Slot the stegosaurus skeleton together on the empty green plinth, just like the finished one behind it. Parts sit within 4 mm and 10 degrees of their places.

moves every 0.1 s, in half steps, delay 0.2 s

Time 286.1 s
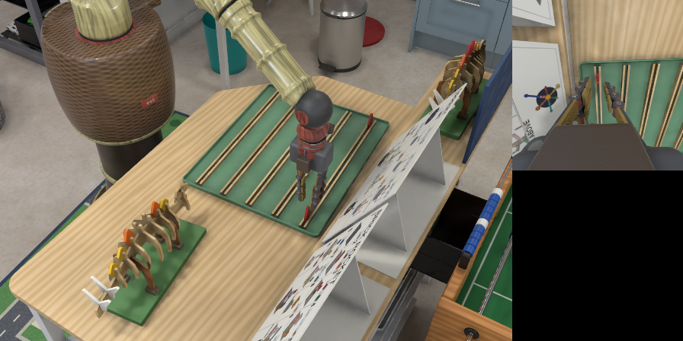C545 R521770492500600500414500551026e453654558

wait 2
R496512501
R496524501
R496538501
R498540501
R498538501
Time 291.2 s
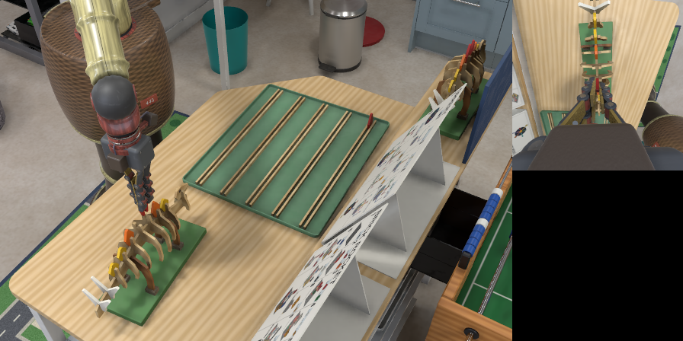C545 R426734462501600500410501544005e400616550

hold
R499502503
hold
R501500504
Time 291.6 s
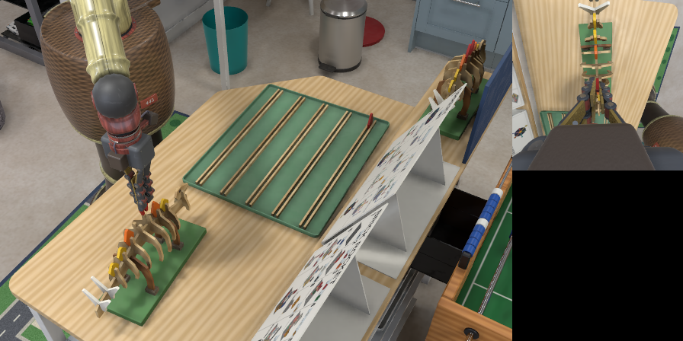C545 R426734462500600500410500544005e400616551

hold
hold
R501502504
hold
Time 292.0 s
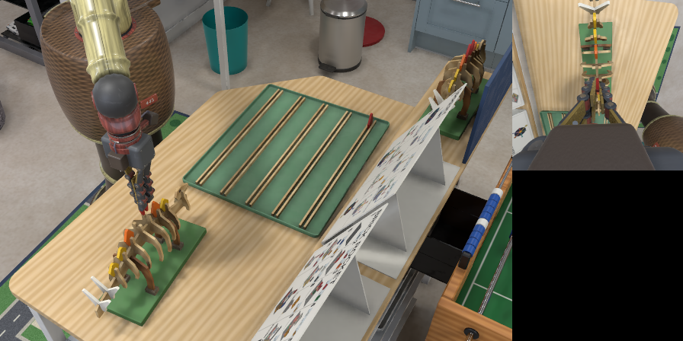C545 R426734462500600500410500544005e400616551

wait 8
R499502503
R501506502
R501510502
R501512502
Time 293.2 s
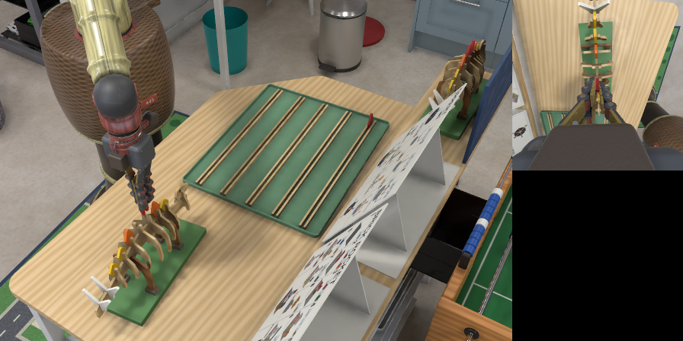C545 R426734462500600500410500544005e400616551

R499512503
R499510503
R499510503
R499510503
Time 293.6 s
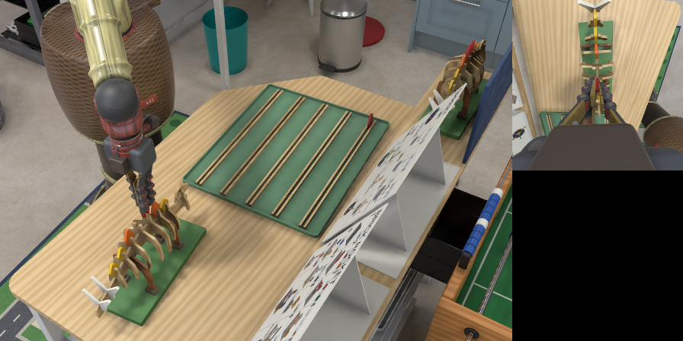C545 R427737462500600500410500544005e400617550

R499512503
R499514503
R499514503
R499514503
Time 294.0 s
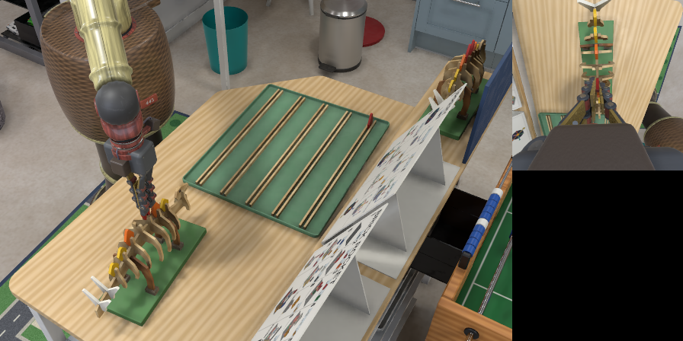C545 R427738462500600500410501544005e400618550

R499514503
R498514504
R498512504
hold
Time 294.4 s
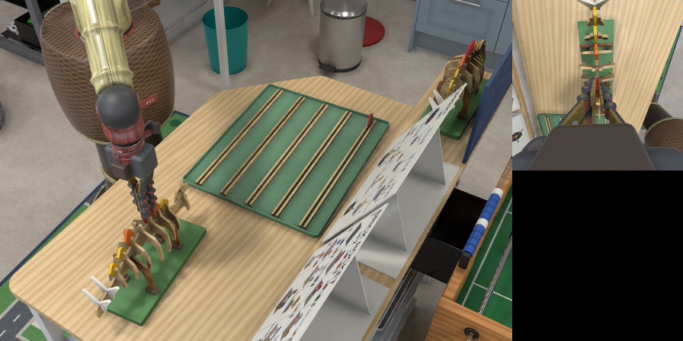C545 R427741462500600500410500544005e401619549

hold
R499504503
R499502503500500500510
hold
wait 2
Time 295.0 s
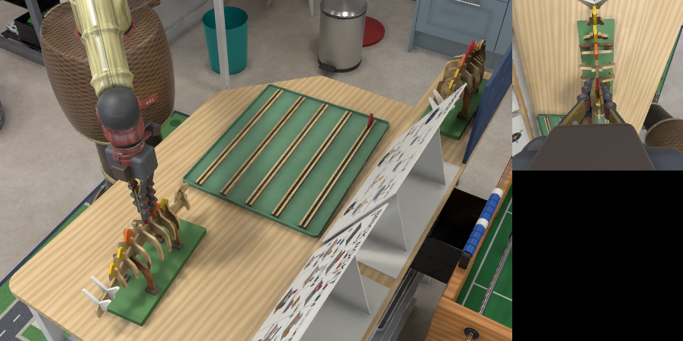C545 R426742462501600500410501544005e401619549

hold
hold
hold
hold
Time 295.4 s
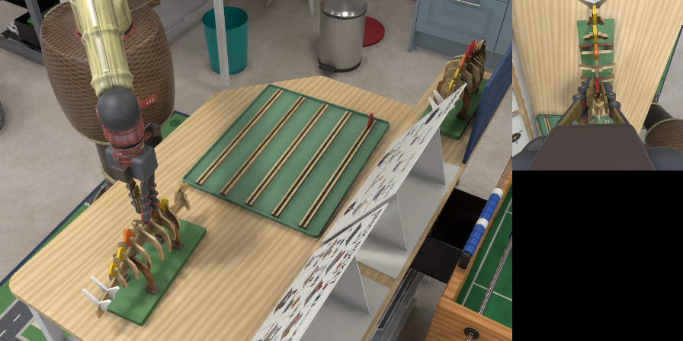C545 R426742462501600500410501544016e401619549

hold
hold
hold
R499498503
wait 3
R501482502
R502462503
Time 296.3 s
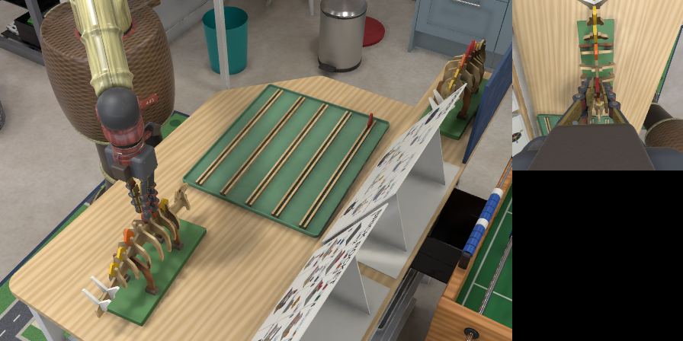C545 R426742462501600500410501544016e401619549

R508434509
R515422519
R538424535
R560444553501500502510
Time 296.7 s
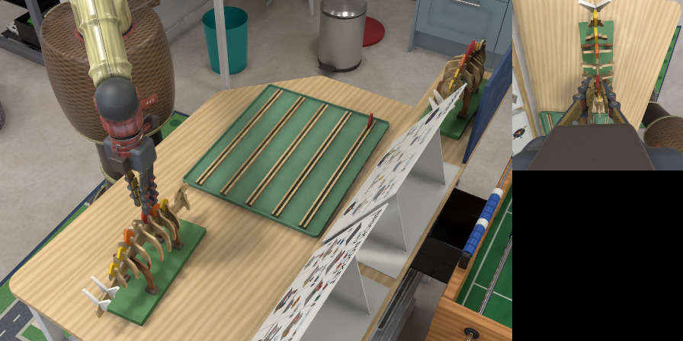C545 R427734463501600500410501544016e400615551

R577464564501502502500
R582482567
R581494568
R581500568
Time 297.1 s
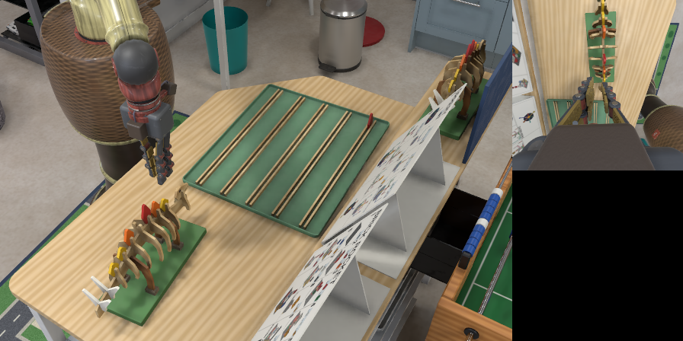C545 R439721472500600499411500545016e404607560

R581506568502502499500
R582510567
R581514568
R581516568500502500500
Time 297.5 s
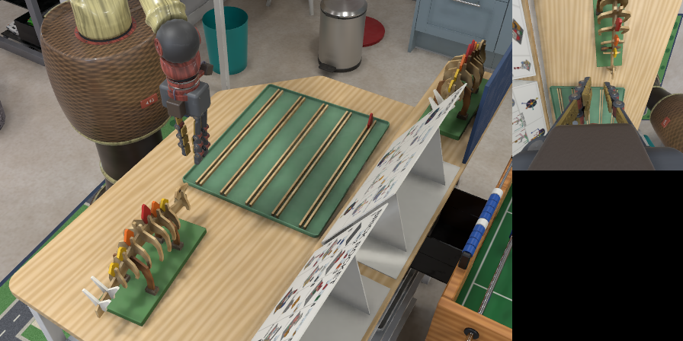C545 R457721486500600500411500546026e412604568

R581518568
R579520567
R578522565
R578524565
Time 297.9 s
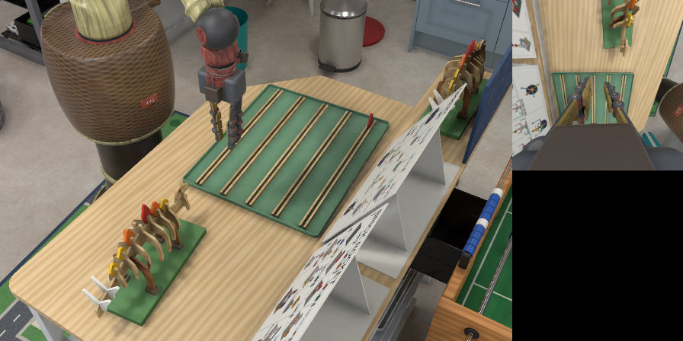C545 R474724501499600499412500547026e420603574

R579524567501502497500
R577526566
R577528566
R578528565
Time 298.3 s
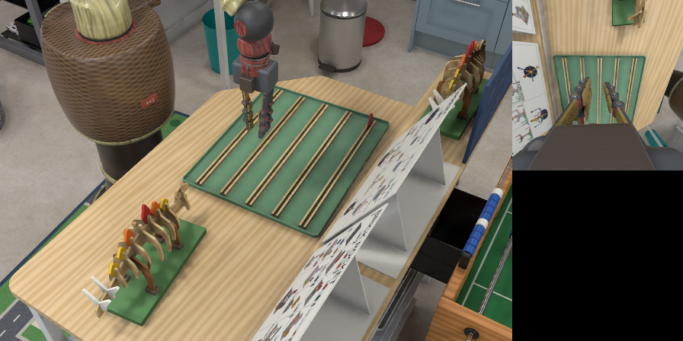C545 R492729515499600500412500547026e429606579

R577530564
R576530565500502500500
R576532565
R577532564501502497500
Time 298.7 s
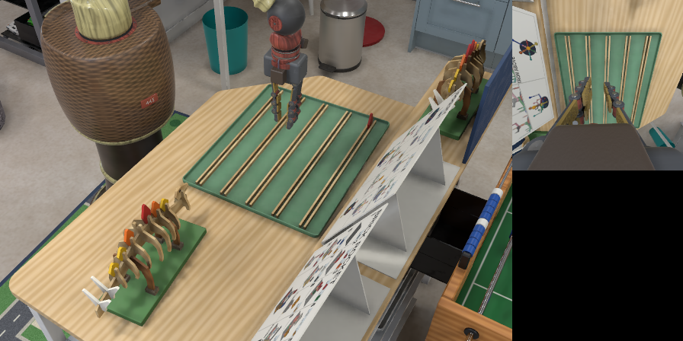C545 R509735529500600500412500547026e439610584

R574534563
R574534563
R574534563
R574536563
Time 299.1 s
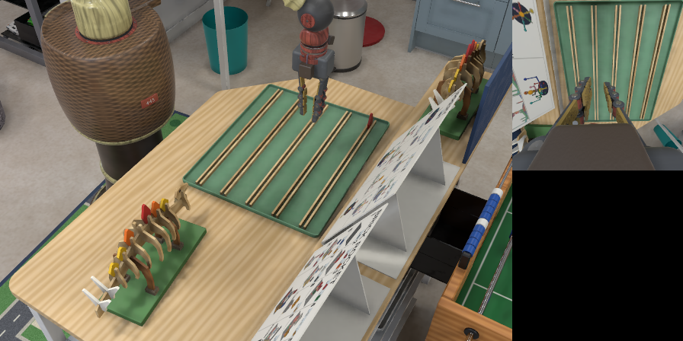C545 R526742543499600500413500549026e450617588

R574538563499502498500
R575538560
R573540561
R572542560
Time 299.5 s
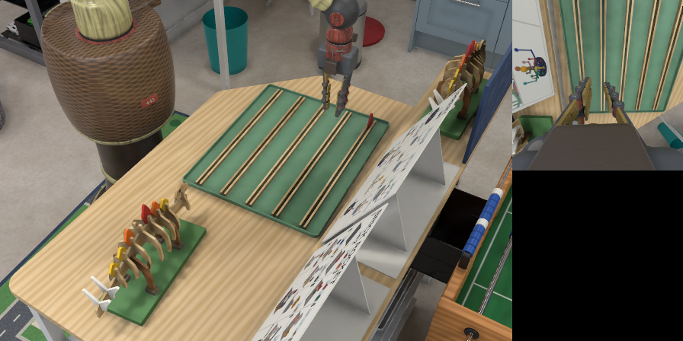C545 R543749557499600499413500549026e461627594

R572544560501502497500
R572546560
R567546556
R558548550501502497500
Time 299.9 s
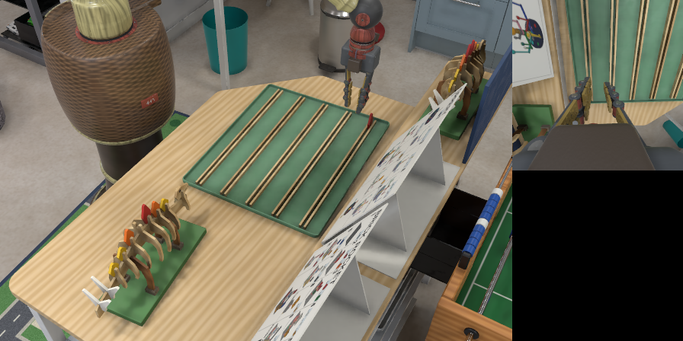C545 R559758570499600499413500550026e472640600

R540542533
R521532520
R507516507
hold
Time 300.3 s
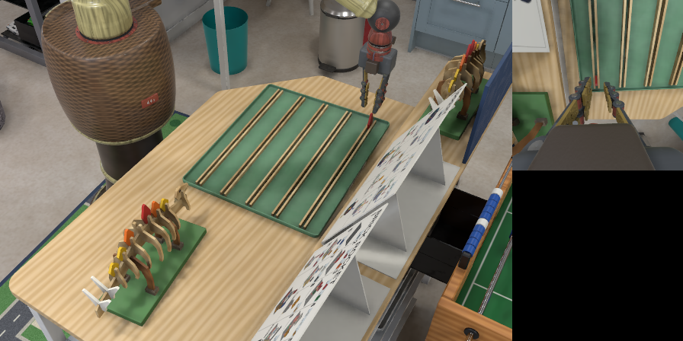C545 R572768580499600499414500551026e480655605

hold
hold
hold
hold
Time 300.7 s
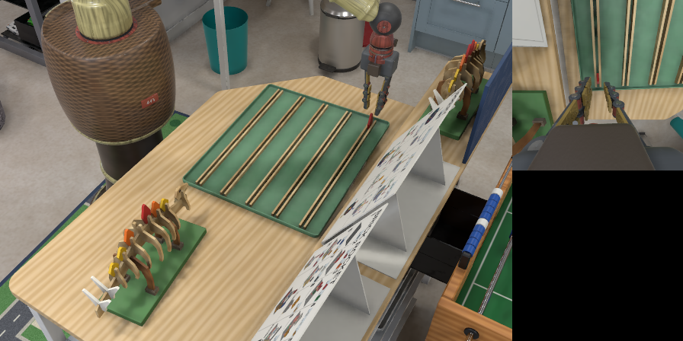C545 R574770581500600500414500551026e481657605

R494498499
R493498497
hold
hold
hold
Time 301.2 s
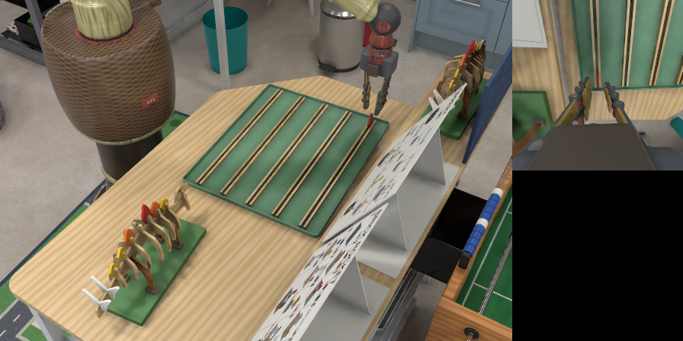C545 R573770581500600500414501551026e480657605

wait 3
R498510501
R498522501502500499500
R497536502
R497542499
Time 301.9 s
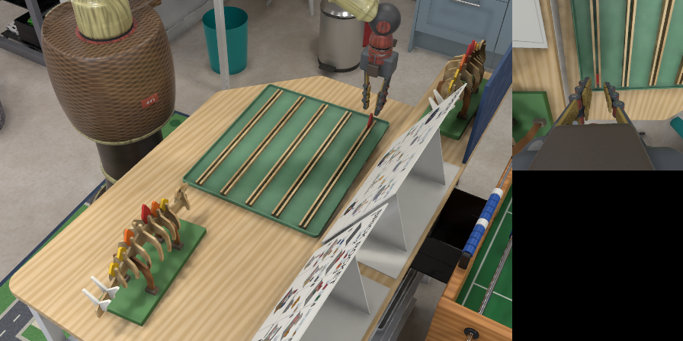C545 R573771581500600500414501551026e481657605

R497538502
R498524501
R496512501
R496504501
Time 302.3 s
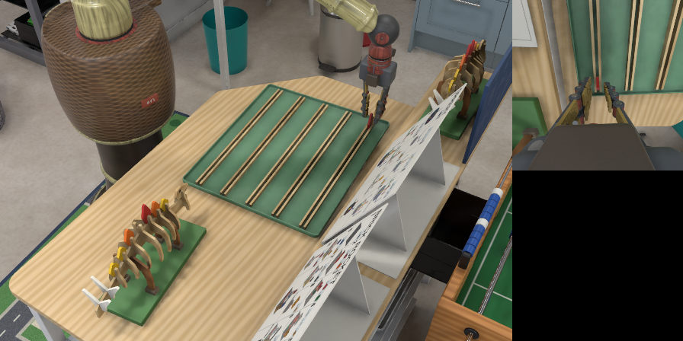C545 R574779581500600500414500551026e482663604

hold
R497498499500500500474
hold
hold
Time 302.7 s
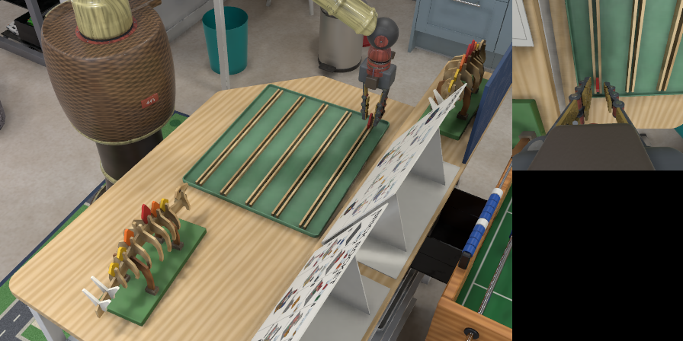C545 R574780581501600500414500551026e482664604

hold
hold
hold
hold
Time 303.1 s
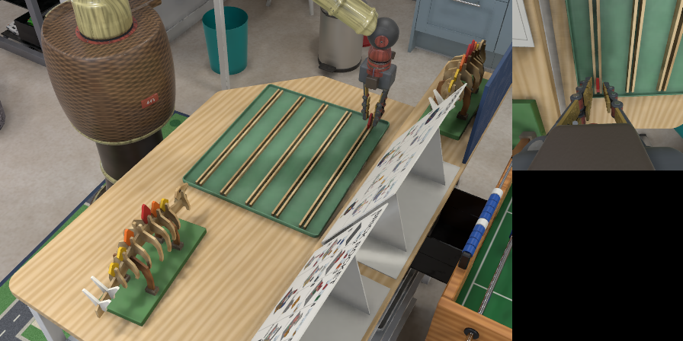C545 R574780581500600500414500551019e482664604

hold
hold
hold
hold
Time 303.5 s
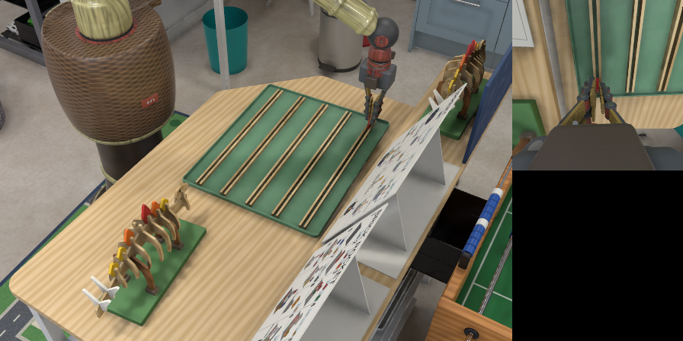C545 R574780581500600500414500551005e482664604

hold
R498482501
R494462499
R478440486
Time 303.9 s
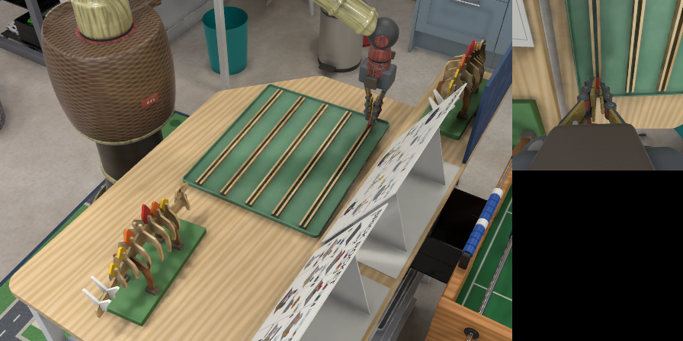C545 R573780581500600500414500551005e482664604

R457434469
R441434453
R433442444501498502500
R426448441
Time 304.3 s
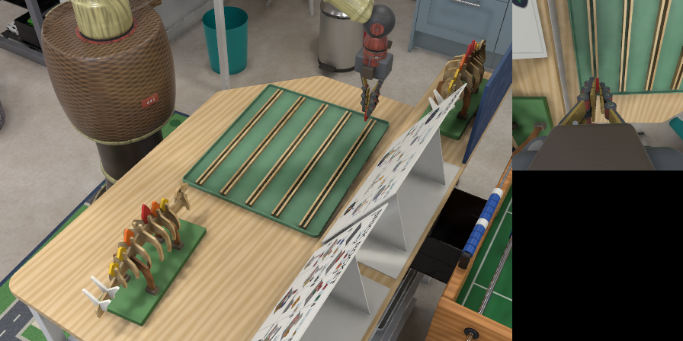C545 R568768577501600500414501551005e478653603

R425450440
R422452439498498501500
R421454438
R423456436
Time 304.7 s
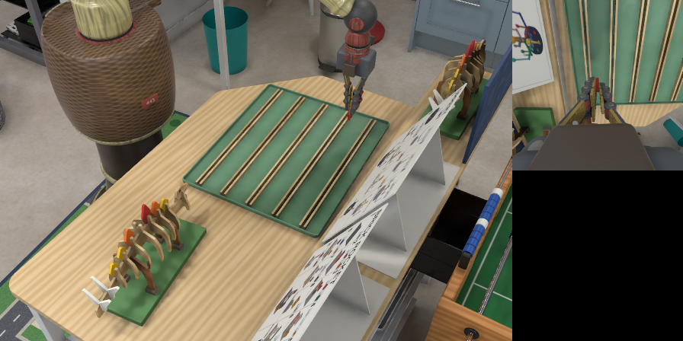C545 R553756564501600501414501550005e469636597

R423456436
R421458438501498502500
R421458438
R421460438
